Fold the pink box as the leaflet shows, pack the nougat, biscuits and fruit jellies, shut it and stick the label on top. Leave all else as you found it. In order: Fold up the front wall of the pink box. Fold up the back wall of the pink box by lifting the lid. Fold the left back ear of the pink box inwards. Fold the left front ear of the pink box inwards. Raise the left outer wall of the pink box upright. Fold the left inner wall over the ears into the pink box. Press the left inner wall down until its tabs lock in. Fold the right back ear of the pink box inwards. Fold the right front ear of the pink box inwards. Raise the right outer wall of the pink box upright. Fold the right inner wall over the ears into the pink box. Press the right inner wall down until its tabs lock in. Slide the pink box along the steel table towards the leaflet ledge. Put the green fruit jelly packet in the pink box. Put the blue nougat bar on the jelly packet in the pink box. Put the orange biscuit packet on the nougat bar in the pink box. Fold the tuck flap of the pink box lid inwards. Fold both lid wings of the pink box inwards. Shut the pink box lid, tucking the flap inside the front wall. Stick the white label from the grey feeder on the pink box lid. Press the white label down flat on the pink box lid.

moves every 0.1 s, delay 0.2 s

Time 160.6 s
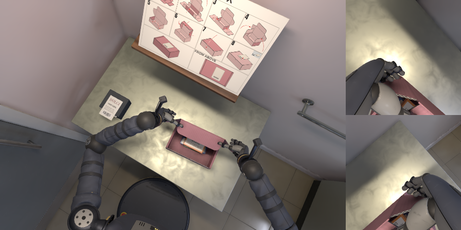C577 R561760275435557550570570510082t512497624i521594626m504594626r487595621l474594607e603715174 L504760302580557482536429439081t514503624i521406625m504406625r488405622l474405607e413761273

R495506496501512515500l498498501 L500506494489488490500l497499500
R495506497502510516500m500499500e503506487 L501505494489490488500
R494505498503509516500 L503504494489492487500l497498499
R494504499504507517500i500498500m500498500 L504503494489493487500t501495500r499501500l500499500
R493504500504506517500t501505500i500499500 L504503495490494487500
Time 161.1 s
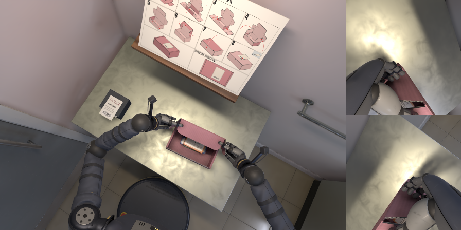C577 R558761274433537565549587500077t514500624i521591626m504592625r488590621l472591609e605718168 L504762299592537489530412462079t515500625i521406625m504406625r489404621l471405607e411770267

R495503500503504514500t501504500 L504503496492496489500r498502500
R496502500502503509500t500503500i500501500 L503502497494497492500t501497500
R498501501502502505500t500502501m500501501 L502501498496498495500t501498500r500500501
Rt500502501i500502500 Lr501499500
hold
